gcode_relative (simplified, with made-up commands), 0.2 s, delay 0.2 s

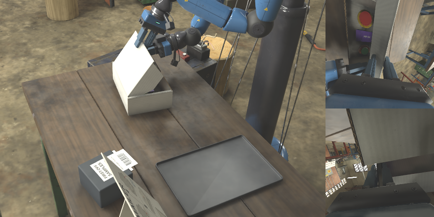R 482 -51 110, 98 -2 -19, 2 100 2, 18. L 492 29 189, 48 0 -87, 87 1 48, 24. Base. Camera 826 1276 904, -25 -75 -62, -95 30 3

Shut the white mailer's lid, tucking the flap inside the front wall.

T1 G91 G1 X-7.0 Y0.0 Z1.3 A0.0 B0.0 C0.0 S22.0
T2 G91 G1 X0.0 Y0.0 Z0.0 A0.0 B0.0 C0.0 S21.8
